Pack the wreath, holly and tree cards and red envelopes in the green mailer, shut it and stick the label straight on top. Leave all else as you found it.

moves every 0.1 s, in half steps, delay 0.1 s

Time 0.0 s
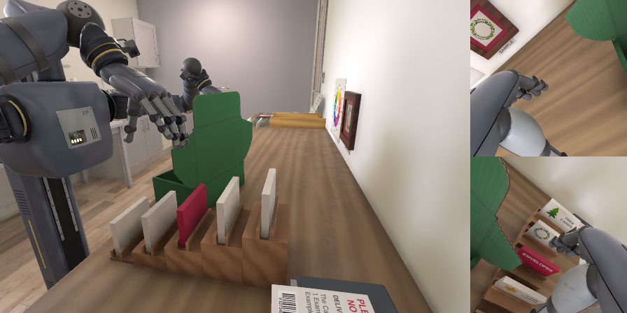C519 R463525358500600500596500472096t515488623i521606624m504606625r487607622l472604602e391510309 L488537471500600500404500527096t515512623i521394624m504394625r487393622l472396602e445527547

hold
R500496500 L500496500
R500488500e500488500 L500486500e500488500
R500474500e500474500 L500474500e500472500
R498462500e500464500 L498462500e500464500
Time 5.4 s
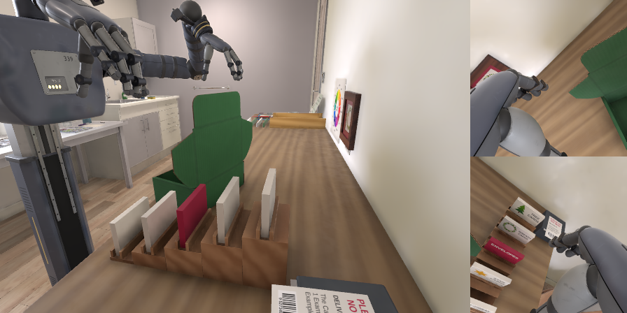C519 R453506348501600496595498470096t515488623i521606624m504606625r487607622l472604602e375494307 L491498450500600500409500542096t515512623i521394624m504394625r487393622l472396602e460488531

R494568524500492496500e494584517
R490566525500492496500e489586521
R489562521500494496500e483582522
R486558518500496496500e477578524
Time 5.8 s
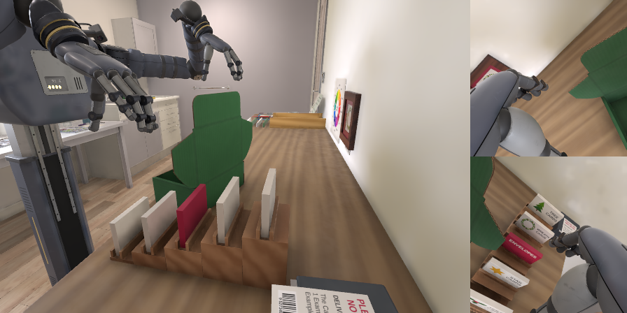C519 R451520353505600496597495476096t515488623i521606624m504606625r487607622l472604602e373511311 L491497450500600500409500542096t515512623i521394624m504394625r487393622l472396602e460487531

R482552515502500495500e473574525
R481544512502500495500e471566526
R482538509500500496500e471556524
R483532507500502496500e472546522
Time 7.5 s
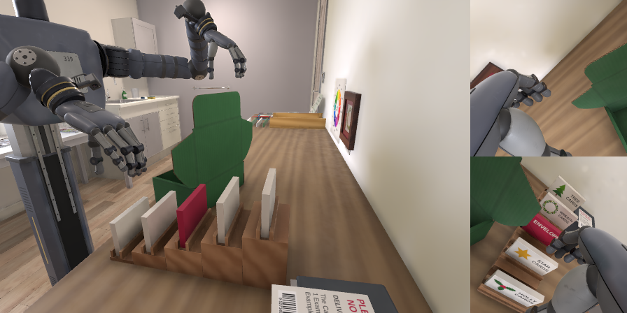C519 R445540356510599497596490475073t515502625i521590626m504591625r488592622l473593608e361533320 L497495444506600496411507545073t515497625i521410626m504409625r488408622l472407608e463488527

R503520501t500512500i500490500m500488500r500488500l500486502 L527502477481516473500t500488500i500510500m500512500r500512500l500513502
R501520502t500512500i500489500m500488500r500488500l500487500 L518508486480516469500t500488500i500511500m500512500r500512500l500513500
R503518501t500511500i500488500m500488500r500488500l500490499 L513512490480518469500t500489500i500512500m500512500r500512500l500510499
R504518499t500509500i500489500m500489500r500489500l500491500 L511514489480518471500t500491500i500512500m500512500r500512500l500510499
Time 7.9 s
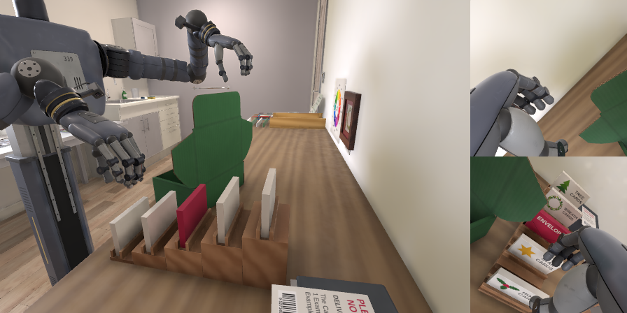C519 R446544357510599497596490475043t515517625i521576626m504575625r488576622l473577609e359534321 L503497439525595481421532553043t515483624i521424626m504425625r488424622l473423609e458493534

R504520499t500508500i500494500m500495500r500495500l500495500 L513514489478516472500t500491500i500506500m500507500r500505500l500505500
R501520497t500503500i500496500m500497500r500497500l500496500 L511514489480516471500t500492500i500506500m500505500r500505500l500505500
R501520497t500499500m500499500 L510512492484514474500t500497500m500503500r500504500l500504500
R502520499t500505499i500496499m500497499 L507508495487510484500t500498499i500503499m500501499
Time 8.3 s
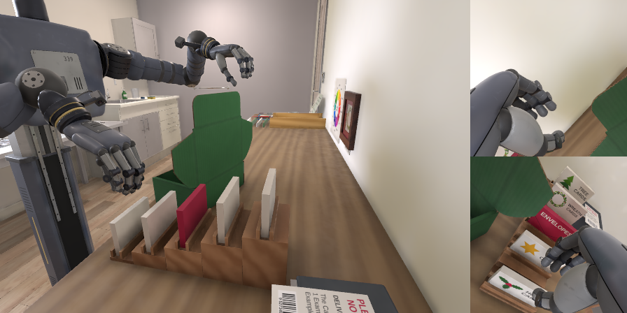C519 R446548356510599497596490475030t515523625i521568626m504569625r488570622l472571609e357536321 L506499436540584465436554556025t515473625i521433626m504433625r488433622l472430609e450496541

R502520499t500502500i500500499m500499500 L503504497493506492500t501488497i500507498m500504499
R504520499i500501500 Lt500497500i500502500m500501500
R504520499 Lt500491498i500505499m500503500
R502520499 Lt499505502i500497501m500499501
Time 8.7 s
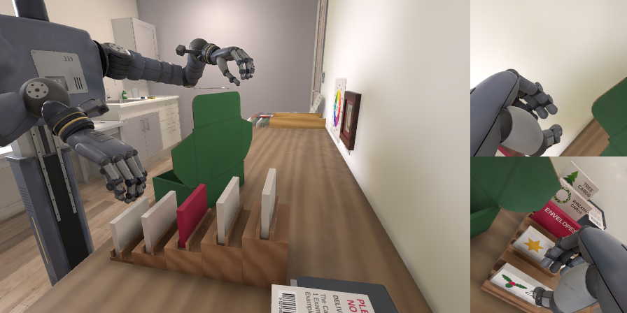C519 R447553356510599497596490475028t515525624i521568625m504568625r488569622l472571609e355537322 L507499436542582461440558556015t516467623i521438625m504436625r488434622l472432609e449496543

R502516499 Lt499505501
R502512499
R502506499
hold
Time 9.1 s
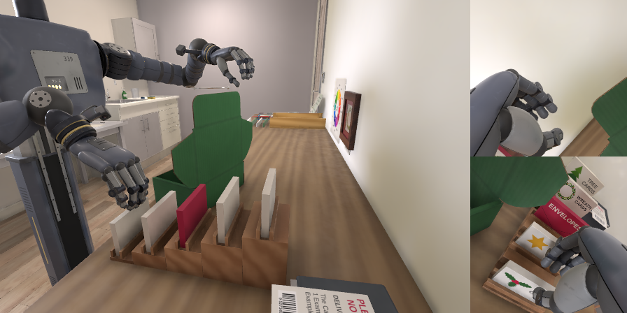C519 R447556356510599497596490475028t515525625i521568625m504568625r488569622l472571609e354538323 L507499436542582461440557555022t514472624i521435626m504435626r488434622l472432609e449496543

hold
R500512500
R498524501t500505500i500496500m500496500r500495500l500496500
R498530501i500495500m500495500l500495500
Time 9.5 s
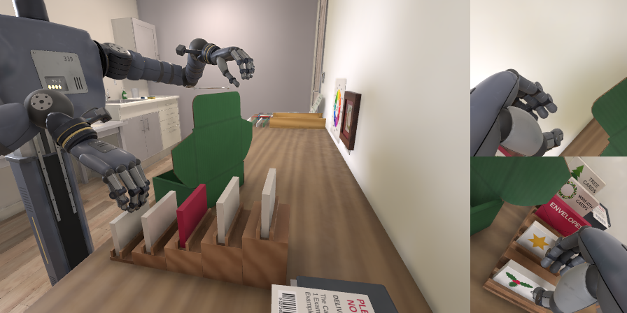C519 R447558356510599497596490475026t515526625i521567625m504567625r488568622l472570609e353538323 L507500436542582461440557555022t514472624i521435626m504435626r488434622l472432609e449496543

R498528501t500505500i500495500m500495500r500495500l500495500
R498526501t500505500i500495500m500495500r500495500l500495500
R500522500t500505500i500495500m500495500r500495500l500495500
R502514499t500505500i500494500m500495500r500494500l500495500
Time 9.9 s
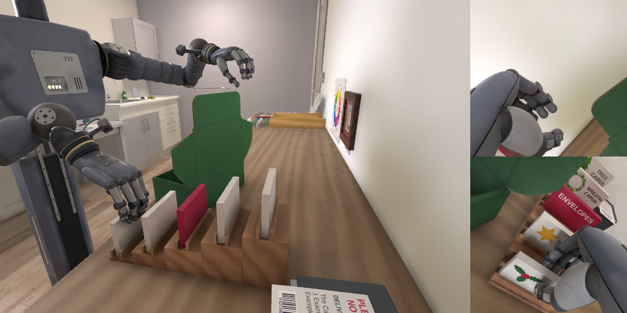C519 R447564356510599497596490475012t515533625i521561626m504560626r488561622l472563609e351540324 L507499436542582461440557555022t514472624i521435626m504435626r488434622l472432609e449496543

Rt500505500i500494500m500495500r500494500l500495500
Rt500500499i500498500m500497500r500494500l500495500
Rt501507498i500497499m500499499r500498499l500495500
R498502501t501514495i500495497m500499498r500498499
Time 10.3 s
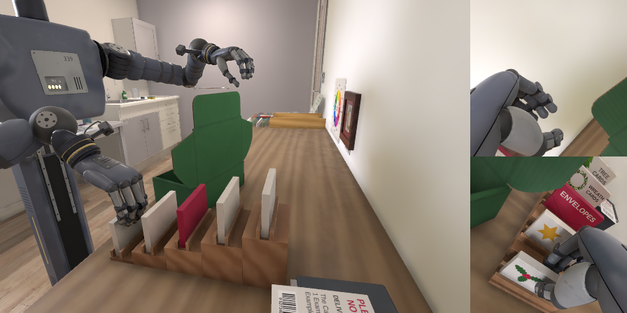C519 R447564356510599497596490475009t515533625i521557626m504557626r487556622l472557609e351540325 L507499436542582461440558555022t514472624i521435626m504435626r488434622l472432609e449496543

Rt502519493i500493497m500498498r500498499l501499500
Rt502518494l501498499
R500500500m500497499
R500496500
R500482500r501497499l501499500
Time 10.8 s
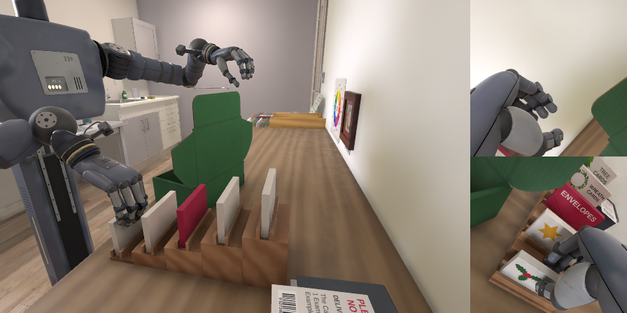C519 R447564356510599497596490475007t515535624i522557625m504557625r487557622l472556609e351540324 L507499436542582461440557555022t514472624i521435626m504435626r488434622l472432609e449496543

R502462499
R502434499
R501416502499502498500
R504414511499502496500
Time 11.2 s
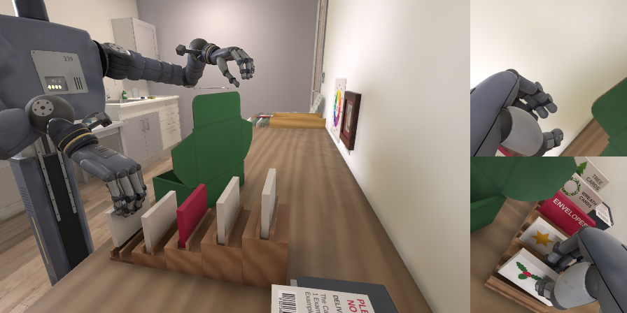C519 R447554356510599497596489475007t516535624i522558626m504557625r488556622l473556609e356537323 L507499436542582461440557555022t514472624i521435626m504435626r488434622l472432609e449496543

R510426526497506493500t500515495i499491497
R521454550494510485500e562508527
R533480573492514479500e567522547 Le501492502
R540496587489518476500e569532568
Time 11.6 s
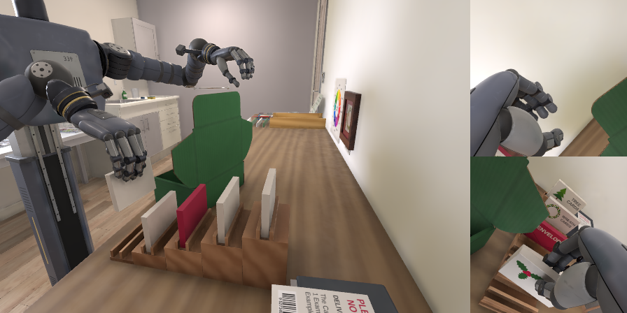C519 R451541363518598493594481470007t516536624i522558626m504557625r488556622l473556609e369539328 L507500436542582461440557555022t514472624i521435626m504435626r488434622l472432609e449496543

R542504593488520475500e567534579
R541508596487520473500e560532584
R541510594487520473500e557526587
R545512594489518472500e554520590
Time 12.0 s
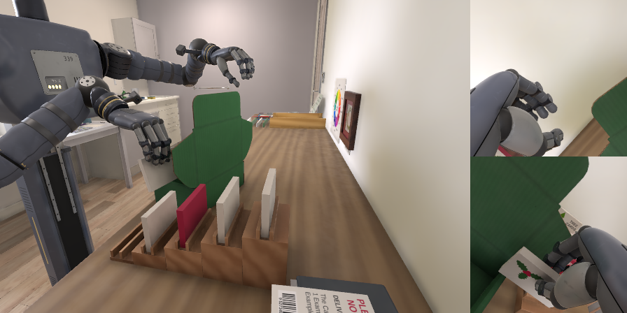C519 R461542383534592481583461460007t516536624i521558626m504557625r488556622l473556609e383545346 L507500436542582461440557555022t514472624i521435626m504435626r488434622l472432609e449495543

R550516596489516472500e550512590
R552522589488510475500e541506583
R550526579488506479500t499515494l500499500e534500571
R541524555492502484500e525496548
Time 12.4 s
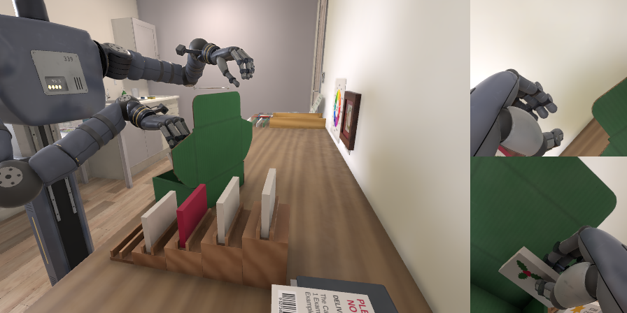C519 R472546402548582469569443456007t516536624i521558626m504557625r488556622l473556609e392547364 L507499436542582461440557555022t514472624i521435626m504435626r488434622l472432609e449495543

R528516534496500491500e522490524
R512508515499500496500e514490508
R503502503
hold
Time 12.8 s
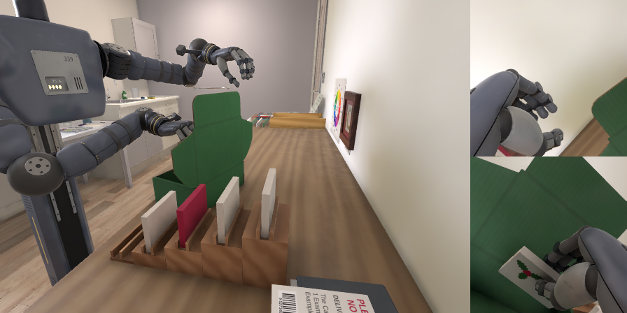C519 R477549409553578466565437458007t516536624i521558626m504557625r488556622l473555609e395545368 L507499436542582461440557555022t514472624i521435626m504435626r488434622l472432609e449495543

Rt498515495i499490496l500499499
R499502498500498500500
R503514497497496499500
R509528496496494500500
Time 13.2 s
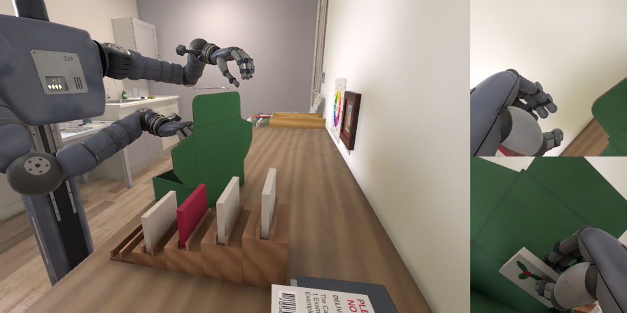C519 R478550409554577466566437459007t515535624i521558625m504557625r488555622l472555609e395545367 L507500436542582461440557555022t514472624i521435626m504435626r488434622l472432609e449495543

R517546493491492499500
R518560491489488498500i499491497m500498500l501500500
R514556492491490499500
R510544494496494500500t499512497i500493498m500499500e497502493
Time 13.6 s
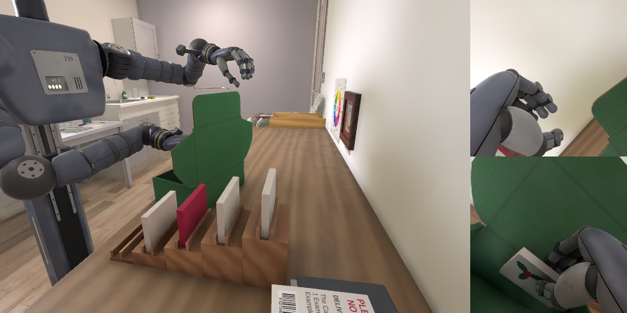C519 R481561407556575465568434468007t515535624i521558625m504557625r488556622l473555609e392547364 L507500436542582461440557555022t514472624i521435626m504435626r488434622l472432609e449495543

R507534497t500504499i500497499r500499500e499500498
R504528499t500499500i500500499m500501500r500501500l499500500e498502501
R500516500t500498500i500502500m500502500r500502500l499502500
Rt500497500i500503500m500504500r500504500l499504500
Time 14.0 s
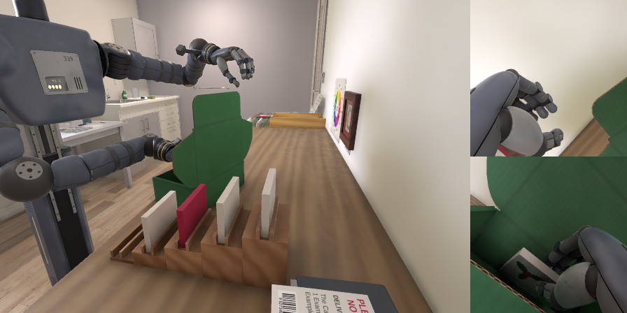C519 R482567407557574465568433469011t516533625i521559625m504558625r488557622l472556609e392547364 L507500436542582461440557555022t514472624i521435626m504435626r488434622l472432609e449495543

Rt500497499i500504500m500504499r500505500l500505500
R500500500r500503500
hold
R500496500t500496500i500504500m500505500r500507500l500507500
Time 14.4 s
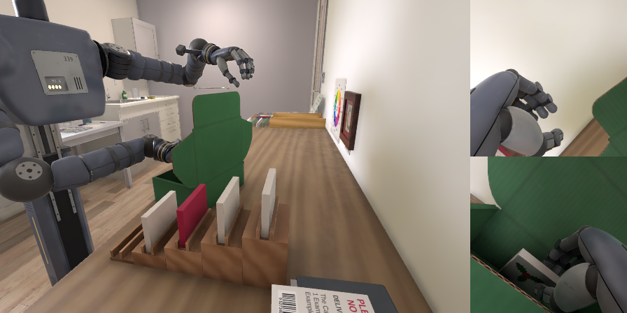C519 R482567407557574465568433469018t516530624i521563625m504562624r488561622l472560609e392547364 L507499436542582461440557555022t514472624i521435626m504435626r488434622l472432609e449495543

R500482500504502505500t500495500i500505500m500506500r500508500l500509500
R501462497511506511500m500505501l500508500
R503436497517510515500
R500422494521512520500l500502500
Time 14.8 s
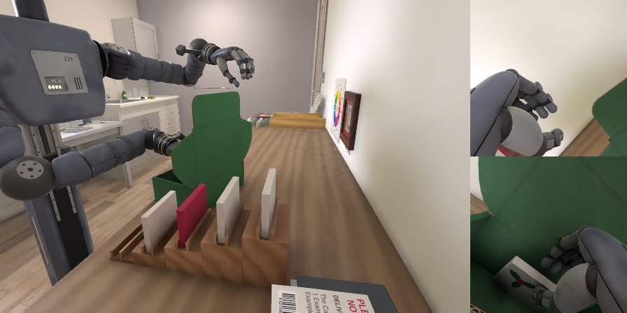C519 R483559406550580468571441462028t515525624i521568625m504568625r488569622l472570609e394546365 L507499436542582461440557555022t514472624i521435626m504435626r488434622l472432609e449495543

R485432482519510521500e517486500
R465450466515506518500e502492478
R440468446511504513500e476504454
R419480430510502513500t500500501e455512438
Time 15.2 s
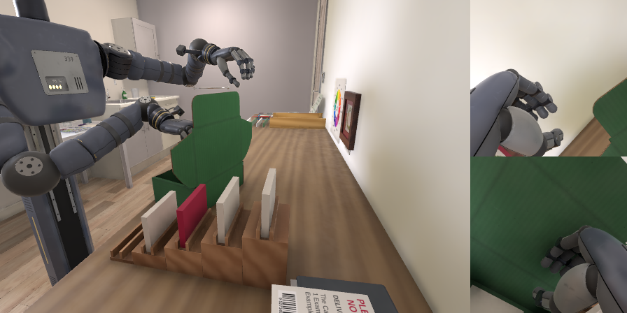C519 R475548400538590476575455452028t515525624i521568625m504568625r488569622l472570609e394544361 L507500436542582461440557555022t514472624i521435626m504435626r488434622l472432609e449495543

R408484422508500514500e444512432
R405484421508500514500e438510430
R407484420508500514500e435504431
R411484419508500514500e431498432
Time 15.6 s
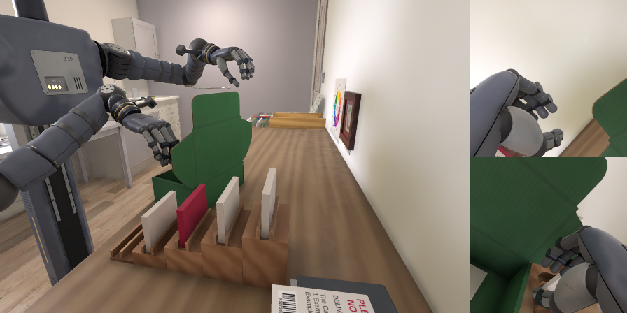C519 R455545384529594482580466450028t515525625i521568625m504568625r488569622l472570609e381546346 L507500436542582461440557555022t514472624i521435626m504435626r488434622l472432609e449495543

R424482414508498514500e430490431
R443484408508494516500e432480430
R487488411508490516500e449470436
R532492417505484513500
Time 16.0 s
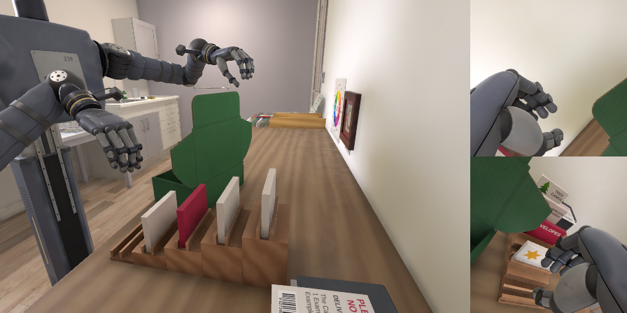C519 R443542365519598490585479452028t515525625i521568625m504568625r488569622l472570609e367542331 L506499436542582461440558555022t514472624i521435626m504435626r488434622l472432609e449495543

R574496426504480511500
R599498436504478509500
R611498442503478507500
R611500448502480506500
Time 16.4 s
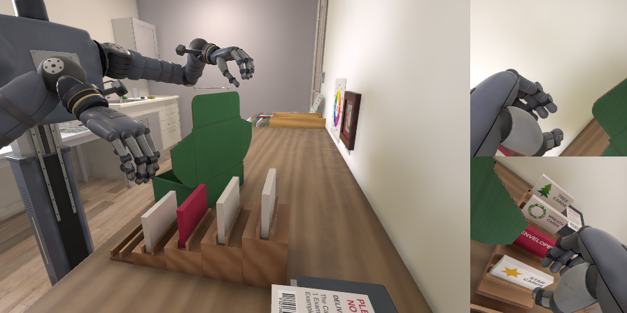C519 R462541351512599495593487465028t515525625i521568625m504568625r488569622l472570609e372535326 L507500436542582461440557555022t514472624i521435626m504435626r488434622l472432609e449495543

R598504460503482503500
R581510477503486501500
R557516497500492500500
R536520516
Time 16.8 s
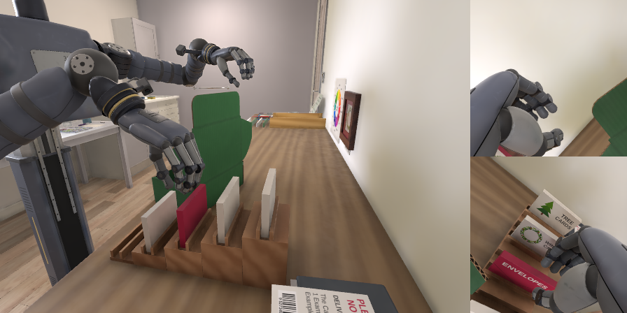C519 R479543345510599498596490475028t515525625i521568625m504568625r488569622l472570609e382531328 L507500436542582461440557555022t514472624i521435626m504435626r488434622l472432609e449495543

R517516517
hold
hold
hold
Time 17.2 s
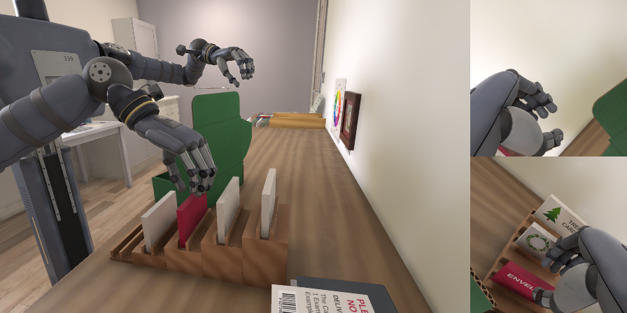C519 R481545347510599498596489475028t515525625i521568625m504568625r488569622l472570609e383532329 L507499436542582461440557555022t514472624i521435626m504435626r488434622l472432609e449495543

R498512501
R498524501t500505500i500496500m500495500r500495500l500496500
R498530501t500506500r500494500l500495500
R500528500500502500500t500506500i500495500m500494500r500494500l500495500
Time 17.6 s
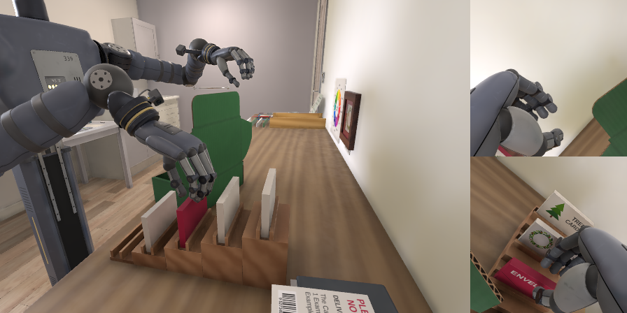C519 R481549347510599498596489475021t515529625i521565625m504564626r488565622l472567609e382533330 L507499436542582461440557555022t514472624i521435626m504435626r488434622l472432609e449495543

R500526500t500505500i500495500m500494500r500494500l500495500
R498524501t499505500i500495500m500494500r500494500l500495500
R500514500t499505500i500495500m500494500r500494500l500495500
Ri500495500m500494500r500494500l501495500
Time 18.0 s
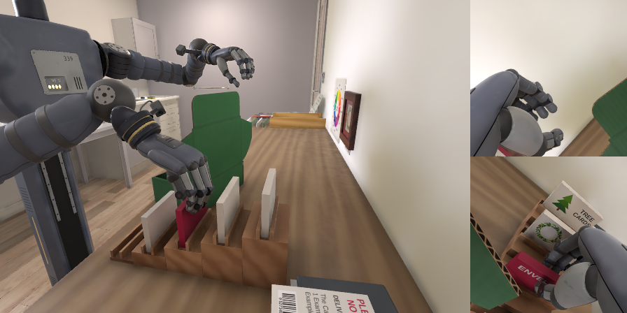C519 R481553347510599497596489474010t515534625i521559625m504558626r488558622l472561609e380535331 L507499436542582461440557555022t514472624i521435626m504435626r488434622l472432609e449495543

Rt500501499i500495500m500500499r500500499l501495500
Ri500494500l500495500
Rt501509498i500498499m501497499r500498499l500494500
Rt501516496i500496498m501494499r500499500l501500500
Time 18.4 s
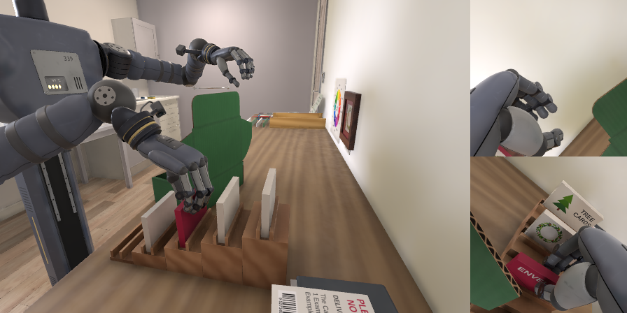C519 R481553347510599497596489474009t515532625i521556626m504557625r487557621l472556609e380535331 L507499436542582461440557555022t514472624i521435626m504435626r488434622l472432609e449495543

Rt502521493i499494496m500493498r500499500l501499500
Ri499493497r500498499
R499498498i499492497
R499480498t501519494i500492497
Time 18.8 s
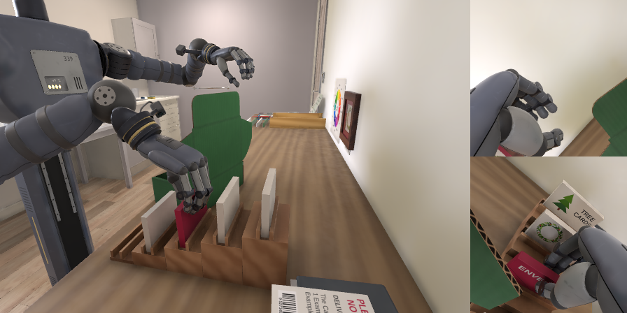C519 R481553347510599497596490475007t515534625i520556625m503556626r487557622l472556610e380535331 L507500436542582461440557555022t514472624i521435626m504435626r488434622l472432609e449495543

R495460493l501497499e507482484
R484438476
R466432462499502498500
R448442475499506496500
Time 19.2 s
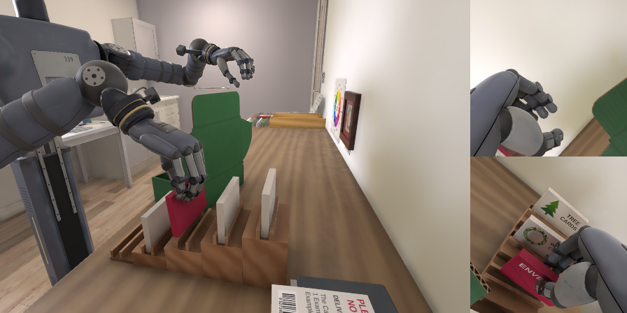C519 R478542343511599497596489474007t516535625i521558625m503556626r487556621l473554609e380530326 L507500436542582461440557555022t514472624i521435626m504435626r488434622l472432609e449495543

R434462500498512494500
R414482533496520489500
R402494562494526485500
R402504585491528482500
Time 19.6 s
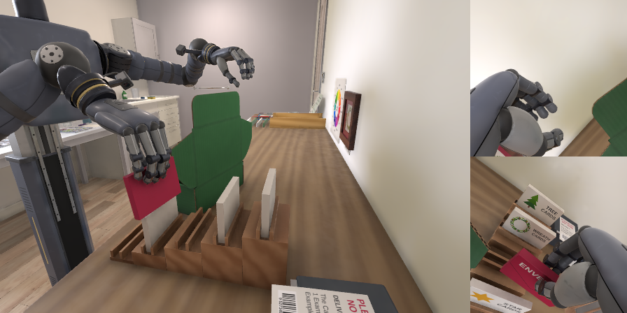C519 R460537348518598492590480462007t516535625i521558625m503556626r487556621l473554609e370534324 L507500436542582461440557555022t514472624i521435626m504435626r488434622l472432609e449495543

R417506596490528480500t500517494i499490497m501493497
R457512611490522480500
R499516618489514478500e554538578
R536518621488506479500e566526582
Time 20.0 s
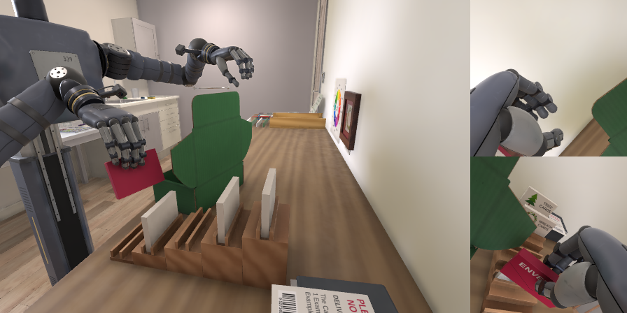C519 R451539370531593481579463450007t516535625i520558626m504556626r487555621l473554609e373544337 L506499436542582461440557555022t514472624i521435626m504435626r488434622l472432609e449495543

R556518616488502481500e569518585
R565520612489500483500e566512586 L500500500
R566522610488500481500t499517494i500490496e559506585
R567528601488500481500e550500579
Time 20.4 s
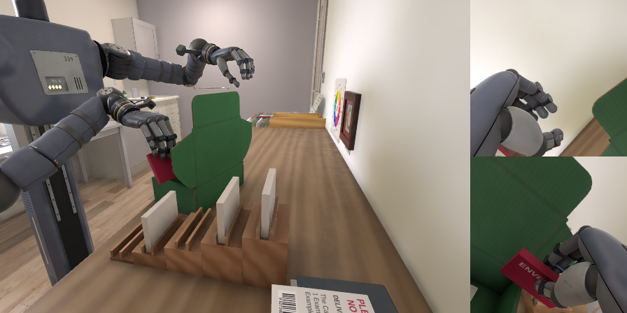C519 R465543394543586472572448453007t516535625i520557626m504556626r487555621l473554609e387547355 L507499436542582461440557555022t514472624i521435626m504435626r488434622l472432609e449495543

R563532591488498481500e539498573
R549528567492498484500e525498554
R533520541496498489500e516498535
R515512518
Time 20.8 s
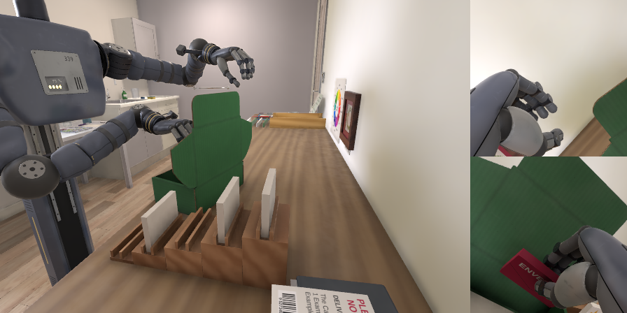C519 R476548409553578466566437458007t516535625i521557626m504556626r487555621l473554609e394546367 L507500436542582461440557555022t514472624i521435626m504435626r488434622l472432609e449495543

hold
R499500498500500500500
hold
R500502500t498517494m501492496
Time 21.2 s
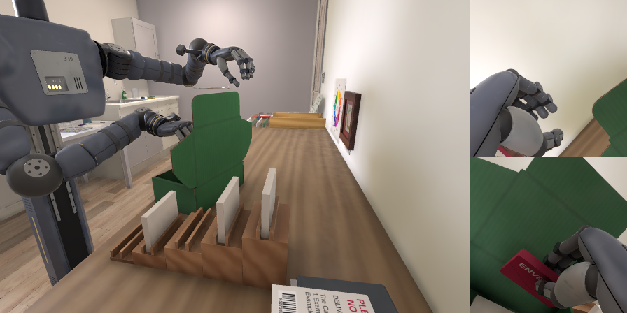C519 R477549409553578466565437458007t516535625i521557626m504556626r487555621l473554609e394546368 L507499436542582461440557555022t514472624i521435626m504435626r488434622l472432609e449495543

R503520501496494500500
R507538502493490498500
R510552498490490497500
R512556498490490497500t498513496i500493498m500494498r501500500
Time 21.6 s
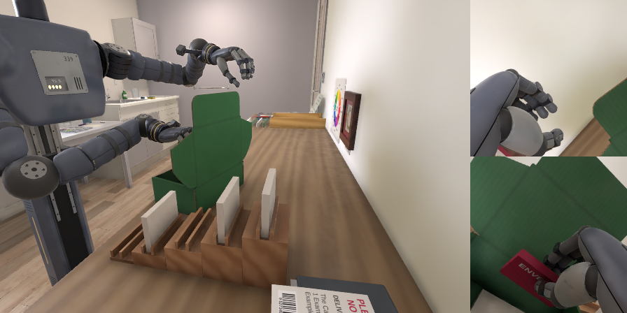C519 R478556409556575465567434465007t515534625i521557625m504555625r487555621l473554609e392547366 L507499436542582461440557555022t514472624i521435626m504435626r488434622l472432609e449495543

R508550499496492500500t499505499i500498499m500498499r501500500e492502490
R504538499t500499500i500501500m500501500r500501500l500501500e496502495
R502520499t500498500i500502500m500502500r499502500l500502500
Rt500497500i500503500m500503500r499504500l500504500
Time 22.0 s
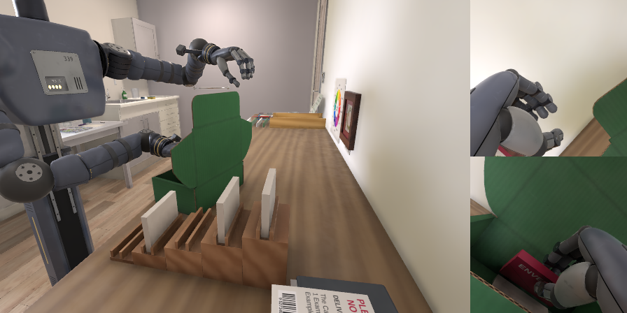C519 R480564409557575466568434468011t515532625i521558626m504557626r488556621l473555609e391548365 L507500436542582461440557555022t514472624i521435626m504435626r488434622l472432609e449495543

Rt500497500i500504500m500504500r500505500l500505500
Rt500497499i500505500m500506500r500506500l500507500
Ri500503500l500508500
R499498498t500500499
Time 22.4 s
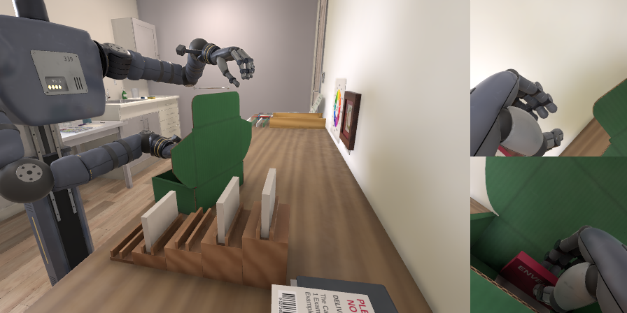C519 R480564409557575466568434468020t515528625i521563626m504563626r487563621l473563609e391548365 L507499436542582461440557555022t514472624i521435626m504435626r488434622l472432609e449495543

R501482497504504505500t500496500i500505500m500506500r500506501l499508500
R501462497511506513500
R503438497518510519500
R498424488522512524500e535474508
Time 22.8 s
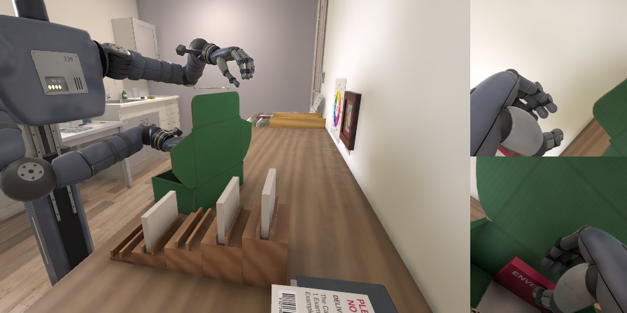C519 R480557408549581469571442460028t515525625i521568626m504568626r487568622l472570609e393547367 L507499436542582461440557555022t514472624i521435626m504435626r488434622l472432609e449495543

R480424469519510522500t500501500e526474484
R459432445514506518500e504486462
R443438425511502517500e488494447
R433436415511500517500e481492439
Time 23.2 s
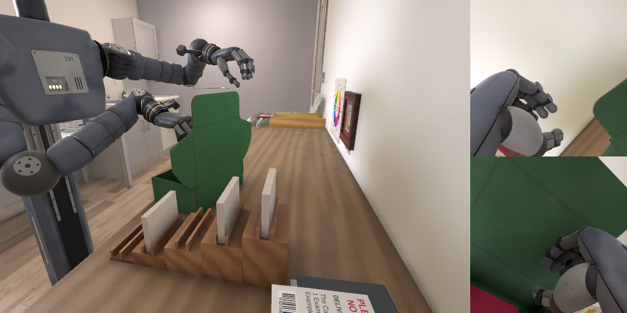C519 R472542398535591478577458451028t515526625i521568626m504569626r487569622l472571609e395543360 L507500436542582461440557555022t514472624i521435626m504435626r488434622l472432609e449495543

R431434411510500515500e481490439
R433434410508500516500e474504467
R449440408508498516500e468534523
R469450403508496516500e475548578
